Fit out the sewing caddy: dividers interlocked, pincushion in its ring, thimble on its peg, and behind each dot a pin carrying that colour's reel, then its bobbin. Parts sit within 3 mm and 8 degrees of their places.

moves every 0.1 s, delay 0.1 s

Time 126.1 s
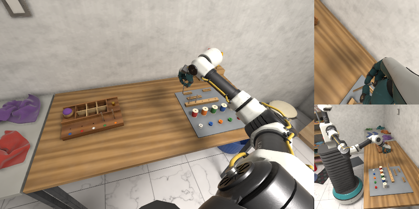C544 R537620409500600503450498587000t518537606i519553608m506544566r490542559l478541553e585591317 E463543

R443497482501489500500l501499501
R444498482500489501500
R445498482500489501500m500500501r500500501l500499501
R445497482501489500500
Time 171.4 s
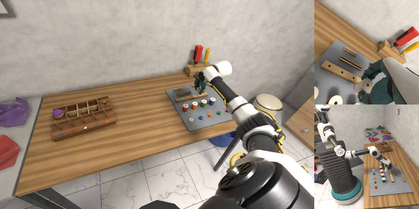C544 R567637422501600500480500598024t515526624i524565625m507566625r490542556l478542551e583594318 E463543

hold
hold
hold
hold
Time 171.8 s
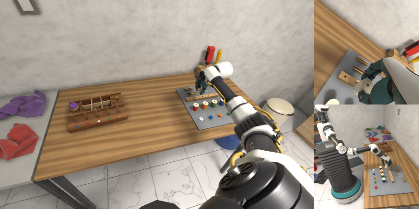C544 R568639423500600500480500598024t515526624i524565625m507566625r490542556l478542551e581594319 E463543

hold
hold
hold
hold
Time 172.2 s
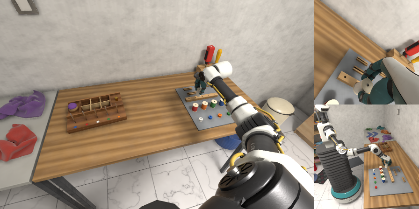C544 R567638422500600500480500598024t515526624i524565625m507566625r490542556l478542551e582594318 E463543

hold
hold
R492496496500499500500
R484494494500497500500
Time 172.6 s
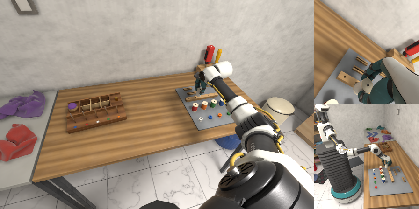C544 R567639422500600500480500598024t515526624i524565625m507566625r490542556l478542551e581594318 E463543

R472493492500495500500
R463493490500494500500
R453494488500492500500
R447493486500491500500
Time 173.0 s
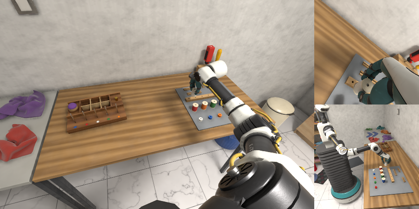C544 R557637420500600500474500597024t515526624i524565625m507566625r490542556l478542551e580597318 E463543

R444493486500490500500
R444493485500490500500
R443494485500490500500
R444494486500490500500
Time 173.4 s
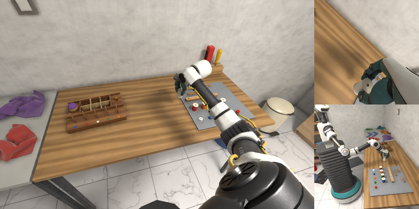C544 R535635415500600500461500592024t515526624i524565625m507566625r490542556l478542551e570604318 E463543

R444494486500490500500
R443493486500490501500
R444494485500490501500m499493498r500501500
R444493485500490500500
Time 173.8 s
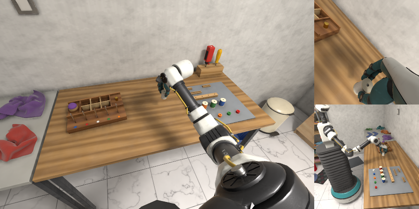C544 R512633409500600500449500586024t515526624i524565625m507566625r490542556l478542551e554611319 E463543

R445493486500490500500
R444493486500490500500
R444494485500490500500
R445494485501491500500
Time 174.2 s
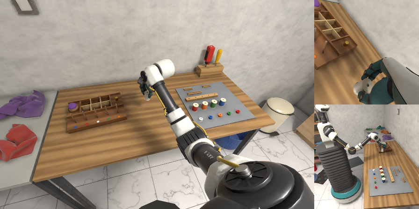C544 R490631404500600500437500578024t515526624i524565625m506565626r490543556l478542551e534614318 E463543

R445494486501491500500
R444493486500490501500
R444493486500490501500t500511497m500494497l500500499
R445494485501490500500
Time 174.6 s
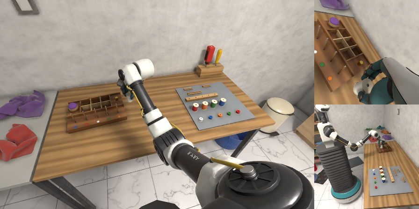C544 R467629398500600500427500568024t515526624i524565625m506565626r490543556l478542551e515612316 E463543

R445495485501491500500
R445496485500491500500
R449497487500491500500
R456498488500492500500
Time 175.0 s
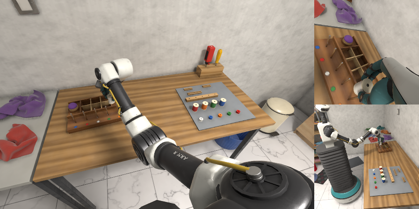C544 R444628393500600500418499558024t515526624i524565625m506565625r490543556l478542551e499605313 E463543

R467501491501494501500
R477502493501496501500
R489502496
R496499498
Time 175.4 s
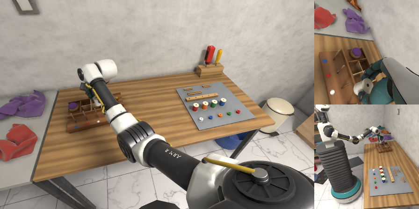C544 R430629389499600500413499550024t515526624i524565625m506565625r490543556l478542551e491599312 E463543

hold
hold
R497500493
R495501488
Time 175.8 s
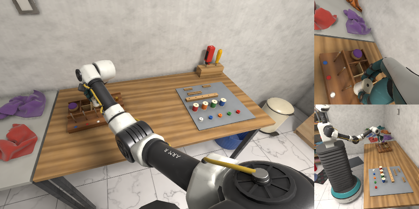C544 R429629389499600501413499549024t515526624i524565625m506565625r490543556l478542551e490598312 E463543

R494502486
R495502488
R497503492
R499502497
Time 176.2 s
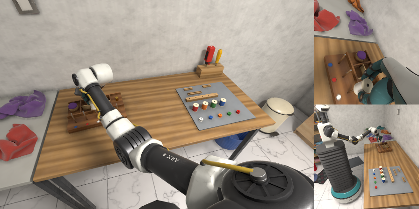C544 R427631384499600501413499549024t515526624i524565625m506565625r490543556l478542551e489601309 E463543

R500502500
R500502501
R499502500t499512498
R500501498
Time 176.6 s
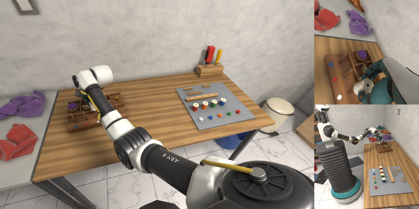C544 R426632385499600501413499549024t515526624i524565625m506565625r490543556l478542551e489601308 E463543

hold
R500499498
hold
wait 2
R500503498
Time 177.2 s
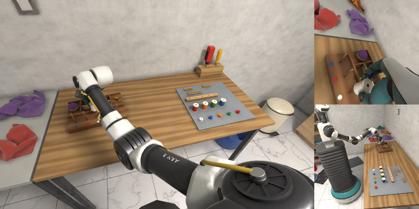C544 R426633385499600501413499549024t514526625i524564625m506565625r490543556l478542551e489601308 E463543

R500508498499500499500
R500515498
R499517499499500499500t502512497
R500521499
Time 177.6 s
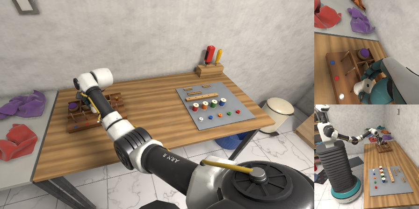C544 R426637385500600500413500549024t514526625i524564625m506565625r490543556l478542551e489602308 E463543

R500521499500500499500
R500519498
R500514498
R500509499
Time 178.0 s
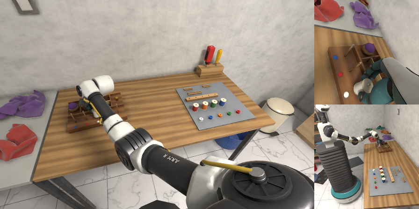C544 R426646384501600499413502549024t515526625i524565625m506565625r490543556l478542551e490602308 E463543

R500505499
hold
hold
hold
hold
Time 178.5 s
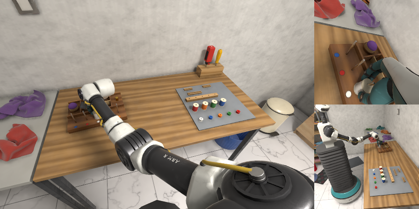C544 R426649385501600499413501549024t515526625i524564625m506565625r490543556l478542551e490603308 E463543

hold
R500499498
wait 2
Rt500506498i500498499m500497499
R500498498t500499500i500499500m500499500
R500497498t500498500i500502500m500502500
R500495499t500496500i500504500m500504500
R500487499t500491500i500511500m500511500r500499502l500499501
R500475499t500489500i500513500m500513500r500499504l501498505
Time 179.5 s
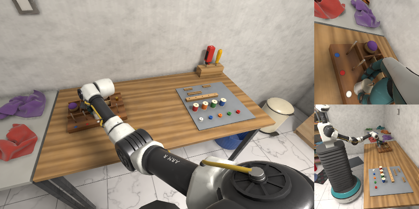C544 R426649384501600499413502549029t515523624i524567625m506568625r490543556l478542551e490603308 E463543

R502462499500501500500t500493500m500509500l501499504
R508455500500502500500r500499506l501498504
R524461503500507500500l501499504
R542473506500512499500r500499504l500500504
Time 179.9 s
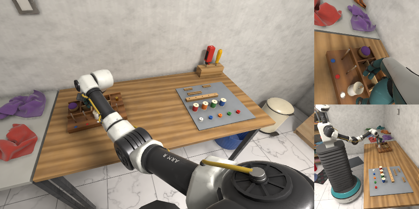C544 R428636385501600499414501551051t514514625i524579625m506580625r490541561l478539555e490602308 E463543

R553487507500516499500r500500502
R556494508500517500500r500500502
R556500508499517500500
R556502508500517500500
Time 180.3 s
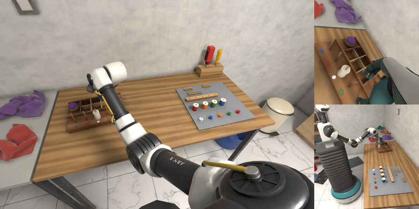C544 R447629388501600499426501567051t514514624i524580625m506580625r490541565l478539559e499610308 E463543

R555504508500516499500
R555506508500516499500
R555505508500516500500
R555506507500517500500
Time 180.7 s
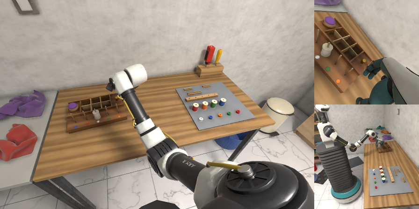C544 R470631392500600499443501582051t514514624i524580625m506580625r490541566l478539559e514618309 E463543

R556505508500517499500
R555506508500517499500
R555505508500516500500
R555505507500516500500
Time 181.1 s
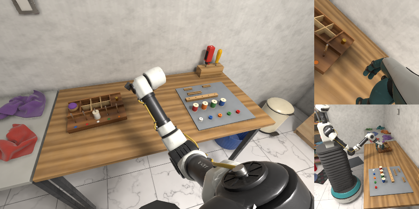C544 R492634396500600499465501594051t514514624i524580625m506580625r490541566l478539559e532621310 E463543

R555505508501516500500
R555506508501517499500
R555505508500517499500
R554505508500517500500
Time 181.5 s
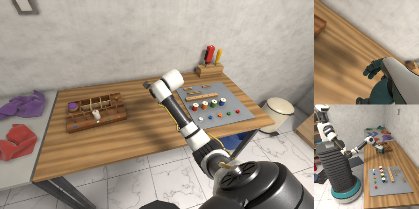C544 R515637400500600500488500599051t514514624i524580625m506580625r490541566l478539559e553620310 E463543

R555505508500516500500
R555505507500516500500
R555505507500517500500
R555505508501517499500
